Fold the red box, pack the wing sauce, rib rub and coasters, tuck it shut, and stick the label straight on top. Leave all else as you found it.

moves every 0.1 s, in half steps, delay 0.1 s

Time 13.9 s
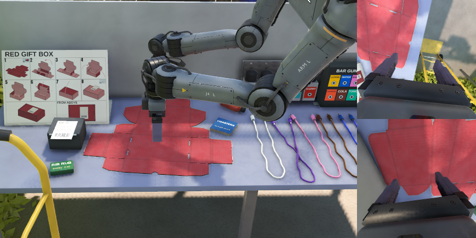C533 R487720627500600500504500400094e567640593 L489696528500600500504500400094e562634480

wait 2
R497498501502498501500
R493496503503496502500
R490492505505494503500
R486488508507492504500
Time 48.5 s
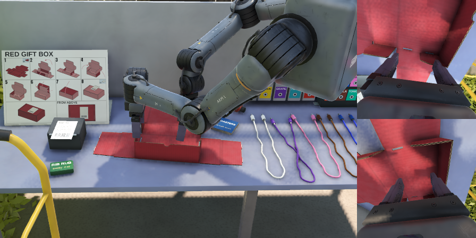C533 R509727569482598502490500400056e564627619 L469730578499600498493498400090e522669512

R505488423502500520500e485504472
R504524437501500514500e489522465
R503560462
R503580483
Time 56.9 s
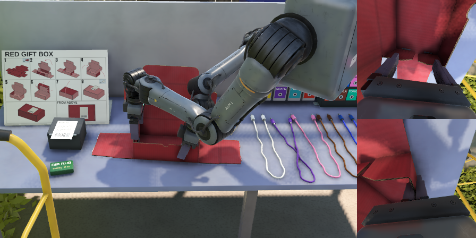C533 R509742553469595502492500400007e577656609 L468729575499600503490503401089e532676508

hold
Le483494501
hold
hold
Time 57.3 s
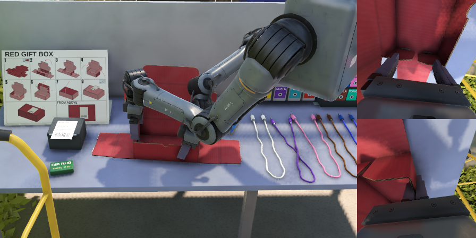C533 R509742553469595502492500400007e577657610 L468729575499600503490502401089e530675508

hold
L510528492495498497485
L507528488495496497500
L504526486
L505526489495496497500
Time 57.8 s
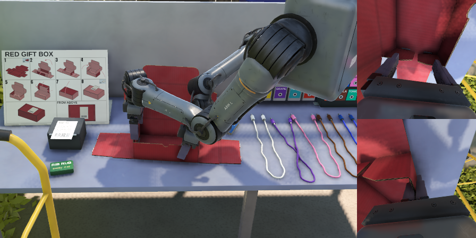C533 R509742553469595502492499400007e578657610 L467730574499600502492502400077e529675508

L506524501
L508526510
L510526511
hold
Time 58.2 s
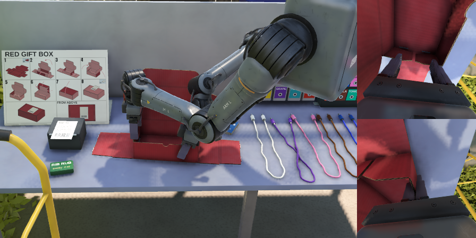C533 R508742554469595502491499400007e578657610 L467730575499600500493500400074e528674509

hold
R507502500500500500500
hold
hold
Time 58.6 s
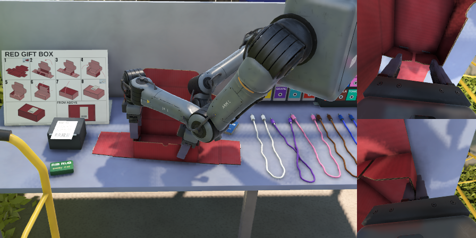C533 R508742554469595501491498400007e578657611 L467730575499600500493500400074e528674509

hold
R504502500500500500500
hold
hold
hold
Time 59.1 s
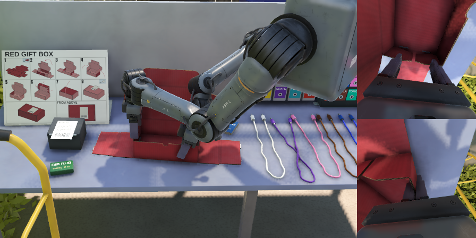C533 R508742554469595501491498400007e578657611 L467730575499600500493500400074e528674509

R504502500501500498510
R504502500501500498505
hold
hold
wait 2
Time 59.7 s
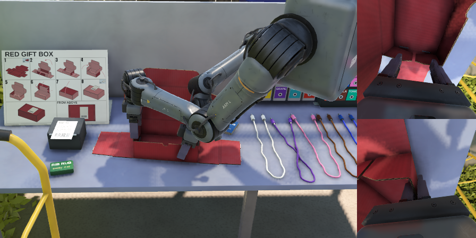C533 R508742554469595501491498400012e578657610 L467730575499600500493500400074e528674509

R504500500
R506480501503500499500
R505448503
R501424506502500497500
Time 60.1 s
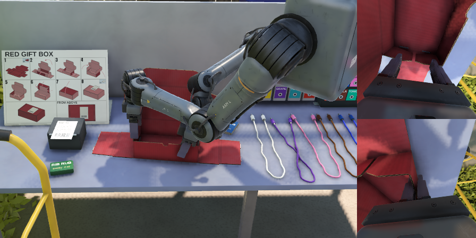C533 R509736554469595502491499400012e577656611 L467730575499600500493500400074e528674509

R500416507501500494500e477474500
R524438507501500491500e477466511
R563472513500500488500e488464530
R588496517499500486500e496460545
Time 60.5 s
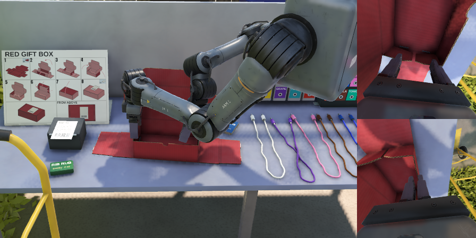C533 R514723556474597502491500400012e574649615 L467730575499600500493500400074e528674509

R596502517499500486500e496452545
R597506518499500486500e496448545
R596510519498502487500e496448540
R592518522499502486500e494450532
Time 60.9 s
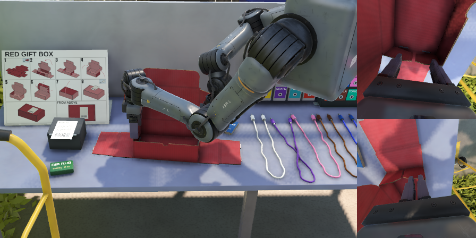C533 R534723559483599502491500400012e573639624 L467730575499600500493500400074e528674509

R591528523498500485500e507470530
R590534525498500485500e524498529
R589534527499500486500
R584536524498498487500
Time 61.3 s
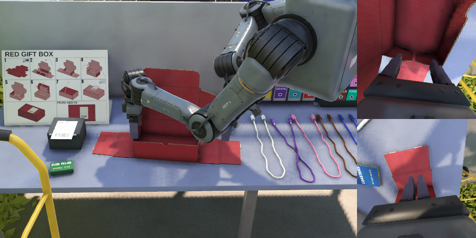C533 R553730565494600501491500400012e578636631 L467730575499600500493500400074e528674509

R583540521498498487500
R573550515499498490500
R556566504500494496500
R538556500
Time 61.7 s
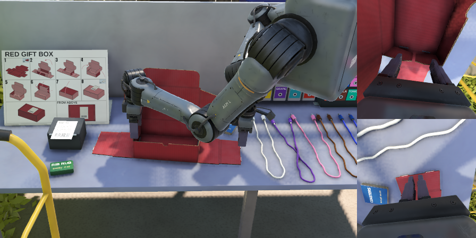C533 R568741568500600500494500400012e586643634 L467730575499600500493500400074e528674509

R519524500500498500500
L512526500499500497500
hold
hold
R503516499 L511528502
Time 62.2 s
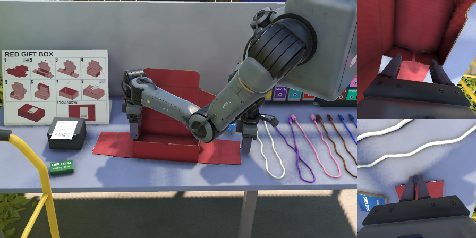C533 R570744568500600500495500400012e588645634 L467730575499600500493500400074e528674509

R502528501 L512532503
R498518503
R493504503
R492502502499500494500
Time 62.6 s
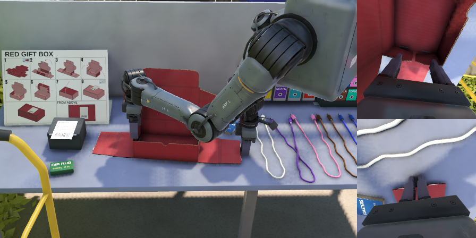C533 R569748568500600500495500400012e588647633 L467730575499600500493500400074e528674509

R489498503502500489500
R492498502515500491500
R492496502527500498500
R492494498522508502500
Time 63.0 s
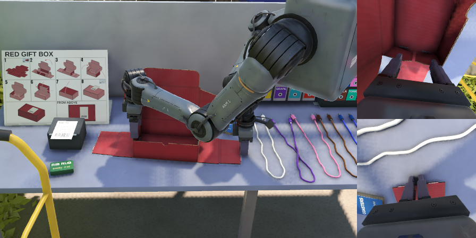C533 R568747568507599507495507400012e581648625 L467730576498600500493500400073e528674509

R492492498509516505500
R490482501496512507500
R488472504488504509500
R479462504482496510500
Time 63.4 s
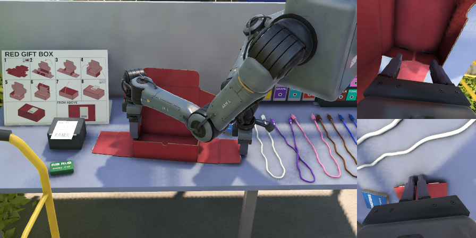C533 R568745568506599510488511401012e582647627 L466730576498600500493500400073e528674509

R470456503483492513500
R462456505489496510500
R456462503
R450470505 L513532494
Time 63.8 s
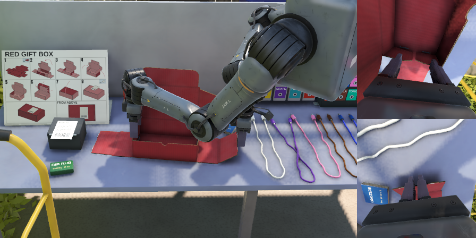C533 R563735569502600500491500400012e584641634 L466730576498600501494500400073e528674509

R450482505
R464510501
R474540500
R487568499e502526482
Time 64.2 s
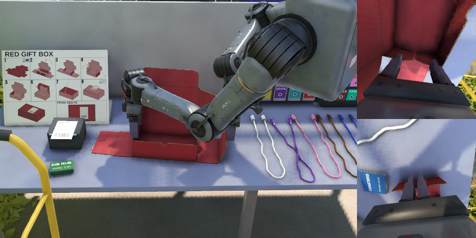C533 R553734569500600500491500400012e581641631 L466730576498600500494500400073e528674509

R493582500e503530480
R501564498e505528484
hold
R503500499
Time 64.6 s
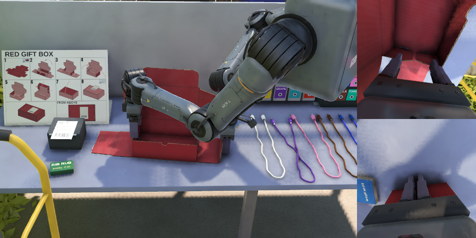C533 R551747570500600500491500400012e582645628 L467730576498600500494500400073e528674509

hold
hold
R494502501
R485500505
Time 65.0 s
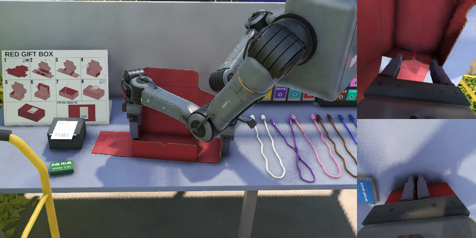C533 R551747570500600500491500400012e582645628 L467730576498600500494500400073e528674509

R488486504
R486472503
R482460503
R475452503
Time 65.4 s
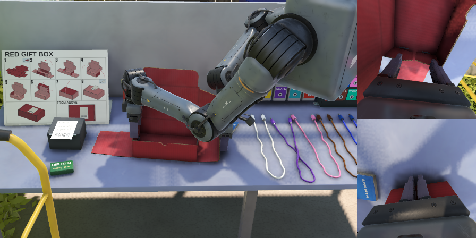C533 R549743571501600500491500400012e580642629 L466730576498600500494500400074e527674509

R465450504
R454452502e475466499
R441460504
R433468506
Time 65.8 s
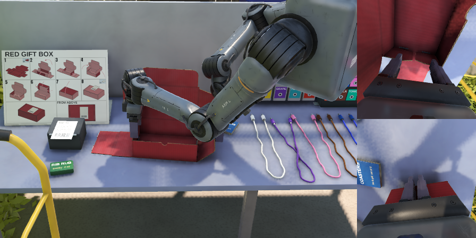C533 R541732571501600500491500400012e576636629 L466730576498600500494500400073e528674509

R441470504e472470485
R450470505e468454487
R450474505e468458483
R450484502e476478478
